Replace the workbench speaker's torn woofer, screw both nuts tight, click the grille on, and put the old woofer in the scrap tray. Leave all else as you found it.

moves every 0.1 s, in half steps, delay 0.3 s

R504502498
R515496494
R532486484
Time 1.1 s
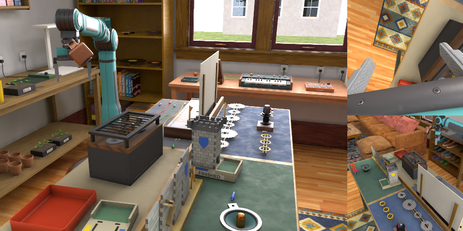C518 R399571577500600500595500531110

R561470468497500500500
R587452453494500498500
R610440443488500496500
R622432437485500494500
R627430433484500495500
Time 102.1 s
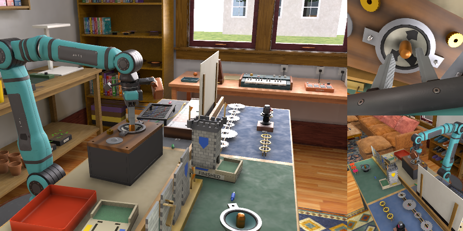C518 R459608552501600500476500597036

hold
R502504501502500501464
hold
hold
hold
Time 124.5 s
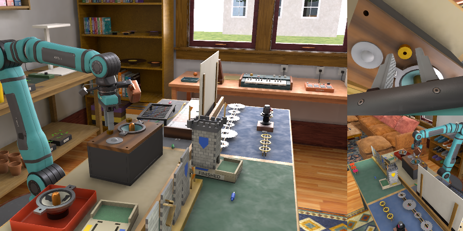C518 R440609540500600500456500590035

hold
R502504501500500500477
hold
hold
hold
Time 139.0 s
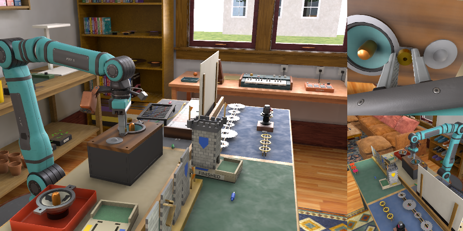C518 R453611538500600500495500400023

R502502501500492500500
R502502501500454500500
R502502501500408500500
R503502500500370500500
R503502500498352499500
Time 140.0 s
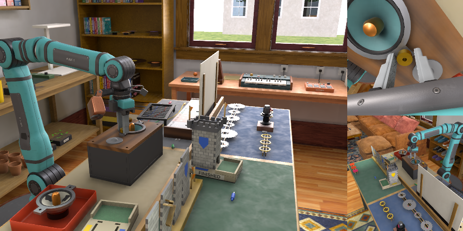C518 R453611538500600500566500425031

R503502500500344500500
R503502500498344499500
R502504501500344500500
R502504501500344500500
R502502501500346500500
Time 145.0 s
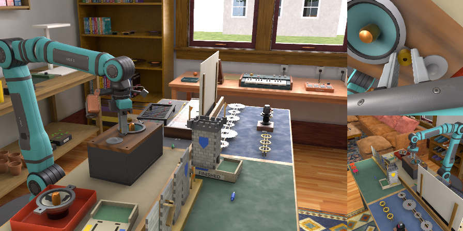C518 R453611538501600500532500405021

hold
R503502500500502500500
hold
hold
R503502500500500500510
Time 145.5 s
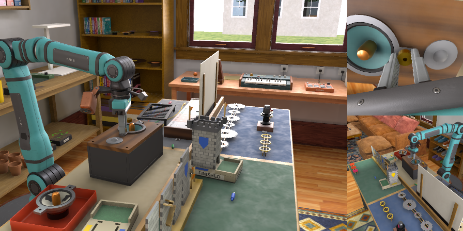C518 R453611538500600500495500400021

hold
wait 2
R502502501500492500500
R502502501500454500500
R502502501500408500500
R502504501500372500500
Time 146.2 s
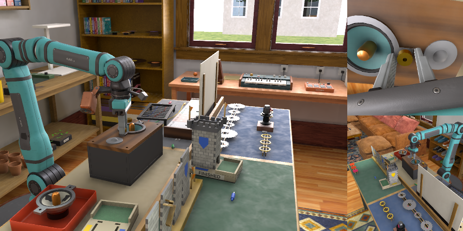C518 R453611538500600500495500400031

R502504501500354500500
R503504500500346500500
R503502500500344500500
R503502500498344499500
R502502501498344499500
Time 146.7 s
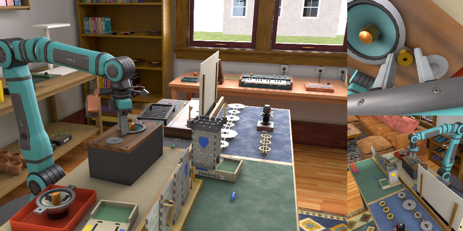C518 R453611538500600500549500413031

R502502501498344499500
R502502501500344500500
R503502500500344500500
R503502500500344500500
R503502500500344500500
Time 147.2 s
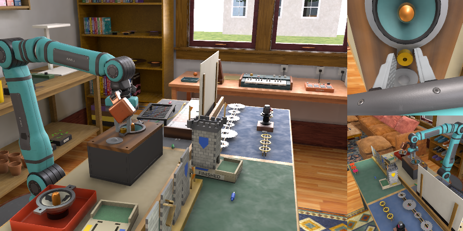C518 R453611538500600500600500499031

R502502501500344500500
R500502500500344500500
R500502500500344500500
R501504498500346500500
R503504500502346501500
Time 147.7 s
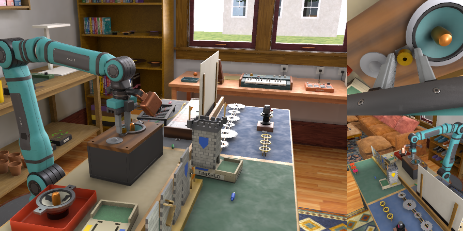C518 R453611538500600500551500586031

R503504500502344501500
R503502500502344501500
R503502500500344500500
R502502501500344500500
R502502501500344500500
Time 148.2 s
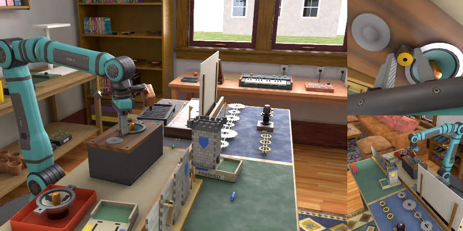C518 R453611538500600500451500587031

R502502501500352503500
R503502500500392503500
R503504500499436502500
hold
R502504501500492500481
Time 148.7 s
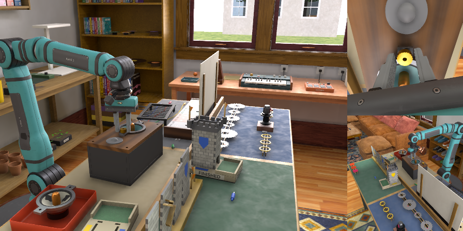C518 R453611538501600500400501502031

R502502501
hold
hold
R503502500500508500500
R503502500500546500500
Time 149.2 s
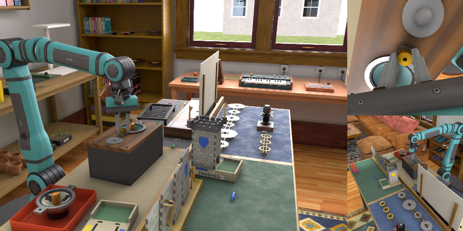C518 R453611538500600500403500474023

R503502500500592500500
R503502500500628500500
R503502500500646500500
R503502500500652500500
R503502500500656500500
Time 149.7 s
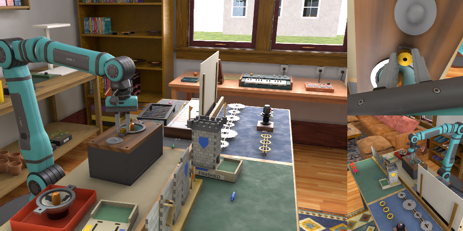C518 R453611538500600500400500501023

R503502500500656500500
R502502501500656500500
R502502501500656500500
R502502501500656500500
R502502501500656500500
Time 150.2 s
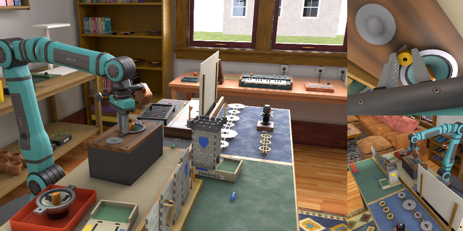C518 R453611538500600500449500586023

R503502500500656500500
R503502500500656500500
R503502500500656500500
R503502500500656500500
R503502500500656500500
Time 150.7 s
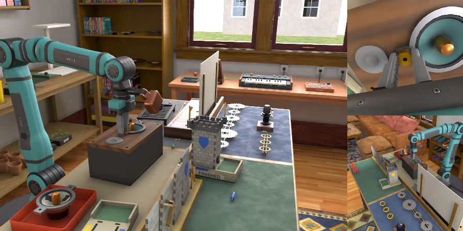C518 R453611538500600500549500587023

R503502500500656500500
R503502500500656500500
R503502500500656500500
R503502500500656500500
R503502500500656500500
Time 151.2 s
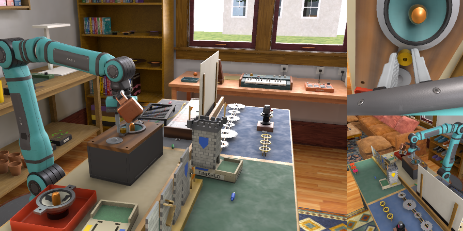C518 R453611538500600500600500501023

R503502500500656500500
R503502500500656500500
R503502500500648500500
R503502500500608500500
R503502500500564500500
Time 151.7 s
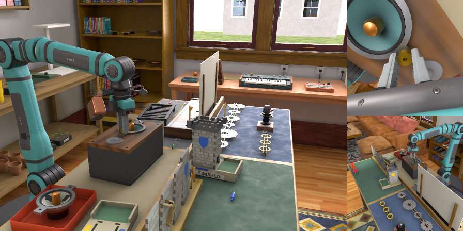C518 R453611538500600500551500414023

hold
hold
hold
hold
R503502500500500500510
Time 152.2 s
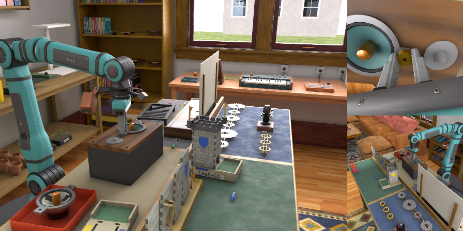C518 R453611538500600500495500400023

R503502500500500500508
hold
hold
R502502501500492500500
R502502501499454502500
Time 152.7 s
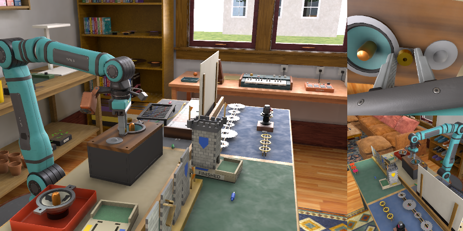C518 R453611538500600500495500400031

R502502501499408502500
R502504501500372500500
R503504500500354500500
R503504500500350500500
R503502500500348500500
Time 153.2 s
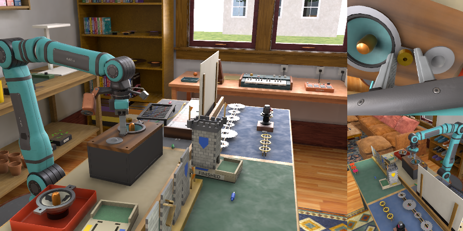C518 R453611538500600500521500402031

R502502501500346500500
R502502501500346500500
R502502501498346499500
R502502501498346499500
R502502501501346498500
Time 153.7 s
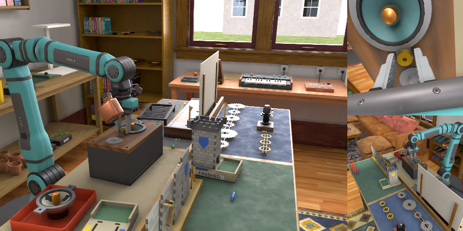C518 R453611538500600500594501466031

R502502501500346500500
R503502500500346500500
R503502500500346500500
R501502498500346500500
R501504498500346500500
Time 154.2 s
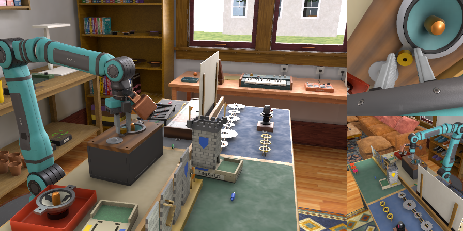C518 R453611538500600500577500564031

R501504498500346500500
R502504501502346501500
R502502501502346501500
R503502500502346501500
R503502500500346500500
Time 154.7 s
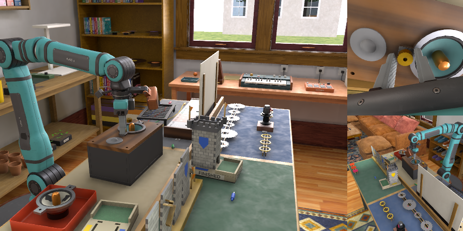C518 R453611538500600499484501599031

R503502500500346500500
R503502500500346500500
R502502501499346502500
R503504500499346502500
R502504501499354502500
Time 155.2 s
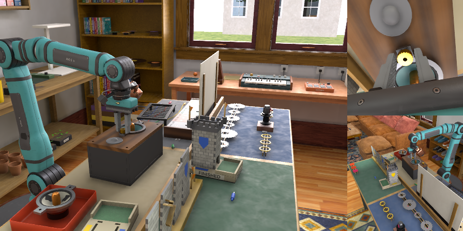C518 R453611538501600500407501537031

R503504500500392503500
hold
hold
R502502501500492500481
hold
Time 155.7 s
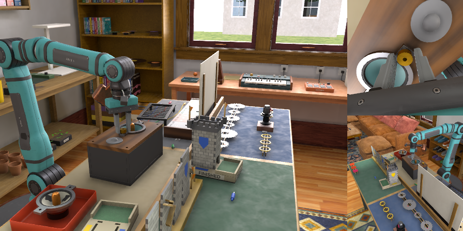C518 R453611538500600500415500448031

hold
hold
hold
hold
hold
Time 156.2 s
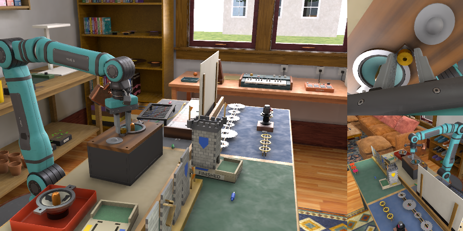C518 R453611538500600500419500442031

hold
R503502500500508500500
R503502500500546500500
R503502500500590500500
R503502500500628500500
R503502500500644500500
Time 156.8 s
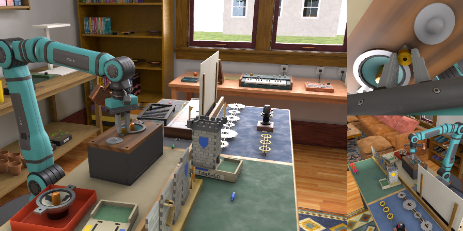C518 R453611538500600500417500444022

R503502500500650500500
R503502500500652500500
R503502500500654500500
R503502500500654500500
R503502500500654500500
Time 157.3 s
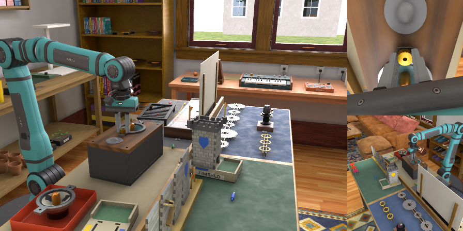C518 R453611538500600500403500524022

R503502500500654500500
R502502501500654500500
R502502501500654500500
R502502501500652500500
R502502501500652500500
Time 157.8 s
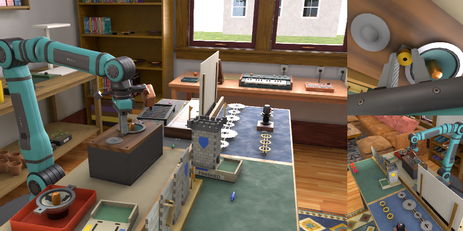C518 R453611538500600500471500596022

R502502501500652500500
R502502501500654500500
R502502501500654500500
R502502501500654500500
R502502501500654500500
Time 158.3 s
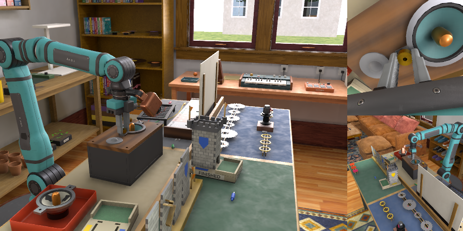C518 R453611538500600500567500574022

R502502501500654500500
R502502501500654500500
R502502501500650500500
R502502501500630500500
R503502500500608500500
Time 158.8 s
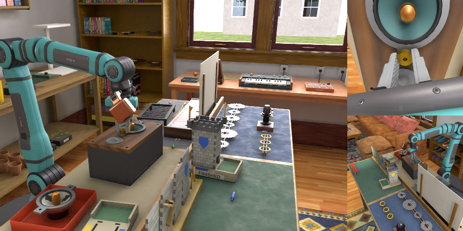C518 R453611538500600500598500480022

R503502500500590500500
R503502500500578500500
R503502500500556500500
hold
hold
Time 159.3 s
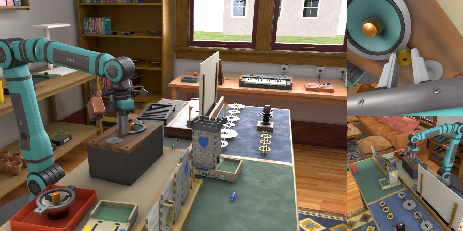C518 R453611538500600500554500416021

hold
hold
hold
R503502500500522500500
R503502500500542500500
R503502500500558500500
